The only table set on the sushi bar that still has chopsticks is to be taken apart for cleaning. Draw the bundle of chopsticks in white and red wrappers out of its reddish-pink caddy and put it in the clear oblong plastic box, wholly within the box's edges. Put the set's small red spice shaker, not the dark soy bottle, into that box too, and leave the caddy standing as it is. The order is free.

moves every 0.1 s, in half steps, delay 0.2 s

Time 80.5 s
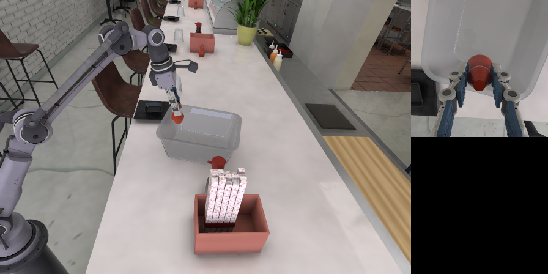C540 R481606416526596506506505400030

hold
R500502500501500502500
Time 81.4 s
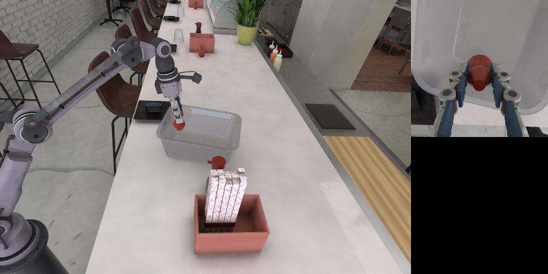C540 R483616418521598504504503400030

R504542507498504507500
R503530503
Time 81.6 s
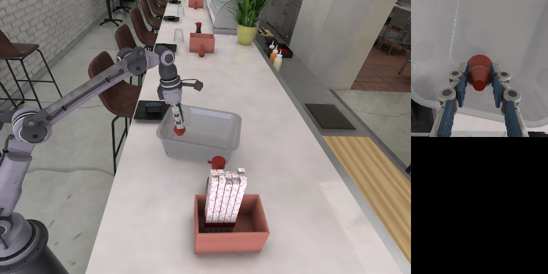C540 R484623419519598502502502400030

R502520501
R500510500498500501500
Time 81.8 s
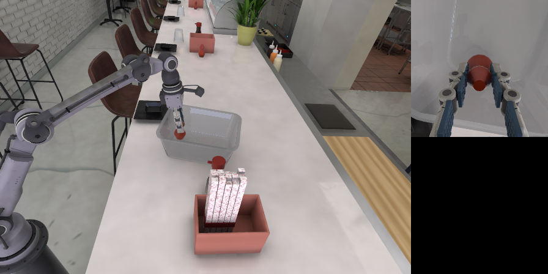C540 R484628420516599501501501400030

R500504500498500501522
hold
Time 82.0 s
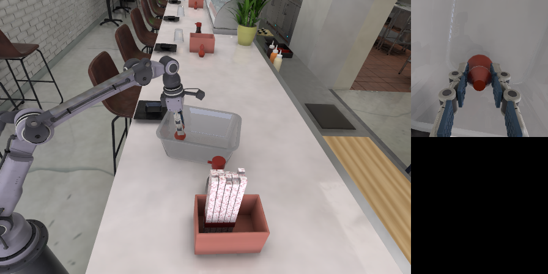C540 R484630420516599501500501400030

R500500500
hold
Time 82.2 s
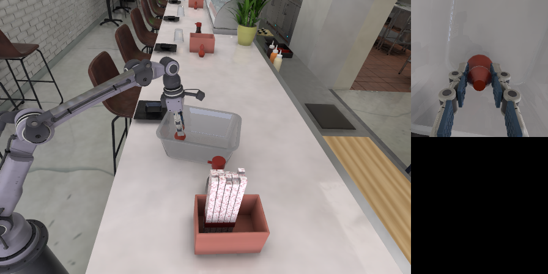C540 R484631420516599500500500400032

hold
hold
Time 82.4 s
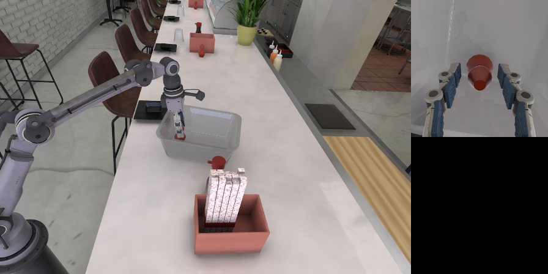C540 R484631420516599500500500400052

R497474497504506499500
R495448491510512497500
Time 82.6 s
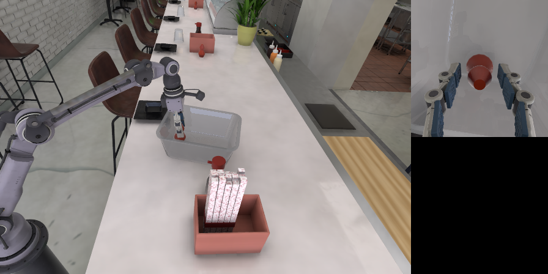C540 R484631420516599500500500400052

R496432476520526497503
R498426461531542494504
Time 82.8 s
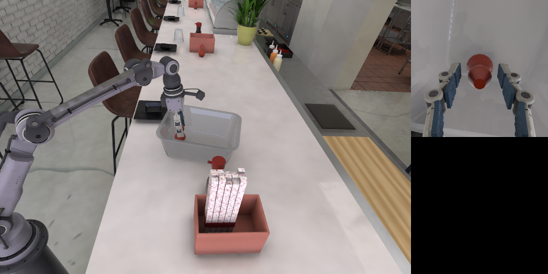C540 R484629420516599501499501400052

R500432446539554492500
R501444434544558492500
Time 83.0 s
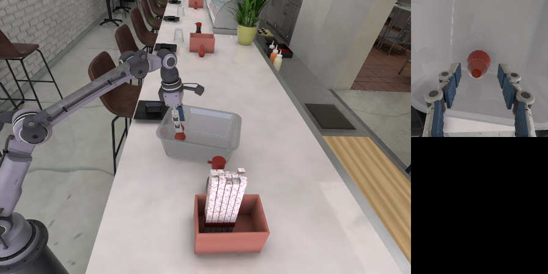C540 R483621417517598506490508401052

R502456423544560492500
R501464413542562493504
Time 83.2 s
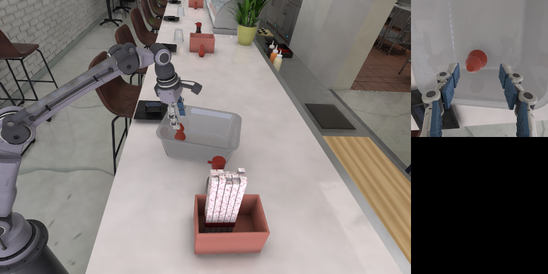C540 R483614412523596516472522407056

R503474402542562493500
R502482392542562493500
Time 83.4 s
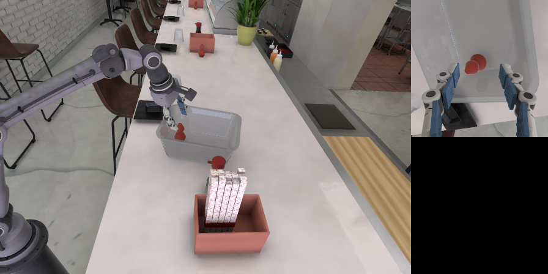C540 R483609404530592525453537420056

R500488386540560493500
R502494384537560492503
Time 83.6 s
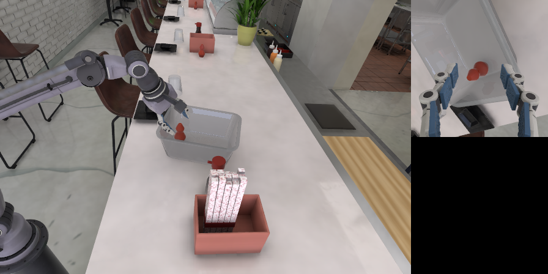C540 R484606393539587531437550440060

R503498381535560491500
R503502381535560491500
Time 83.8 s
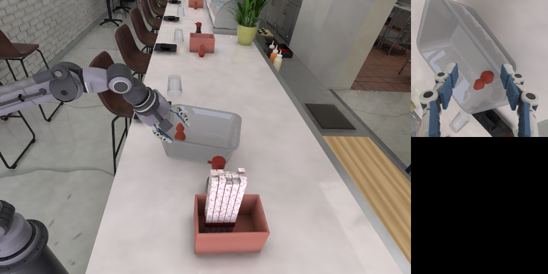C540 R483605381549580534428559464060

R504506383537560490500
R506508384539560490503
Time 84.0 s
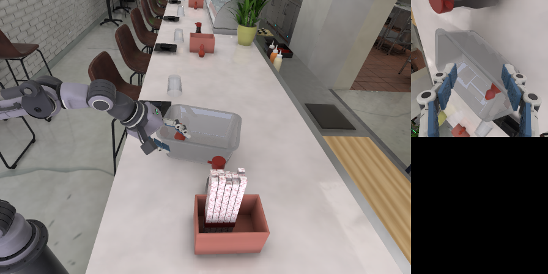C540 R484604368559574533425565489063

R510508392542558489500
R513506403544558488500
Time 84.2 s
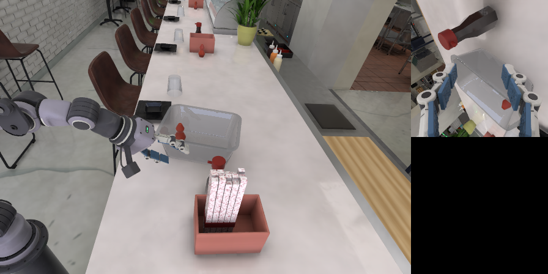C540 R484605356568567528428567516063

R516506421548554487500
R520506437552550486504
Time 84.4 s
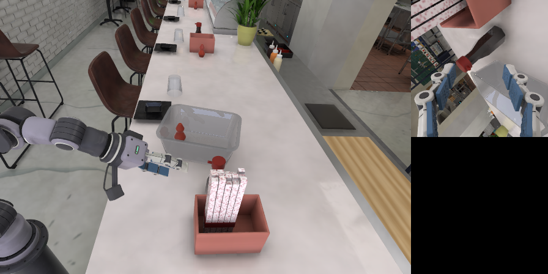C540 R485606344577560523437566541066

R527504453556546485500
R530504467558542484500
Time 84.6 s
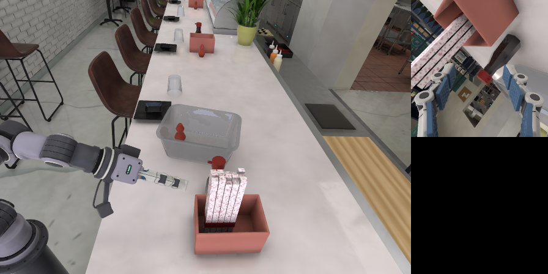C540 R486607335584552517451559564066

R536506480557536487500
R541508491553528488500
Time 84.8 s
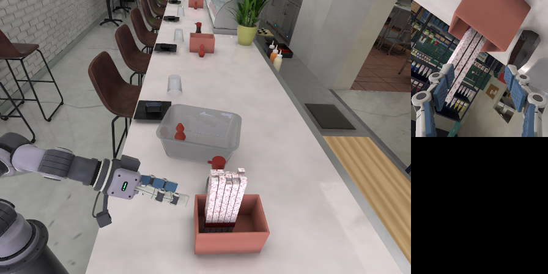C540 R489607330589544512467545583070

R545512498543520491500
R542512501533514491500
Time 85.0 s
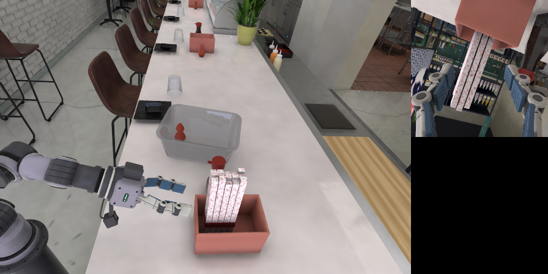C540 R493608327593537508481528594070

R526508503517506495500
R509504502
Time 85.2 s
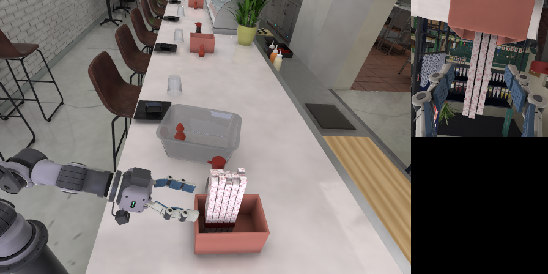C540 R498609327594532506490512599070

hold
hold
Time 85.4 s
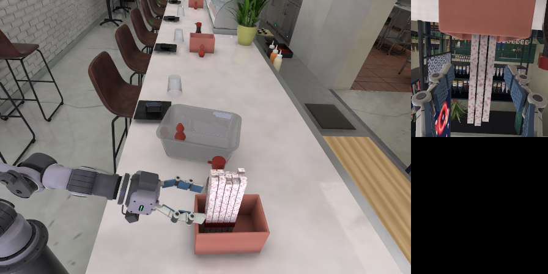C540 R501610327595529506493504600070

R507504502504502501500
R519508507508504500500
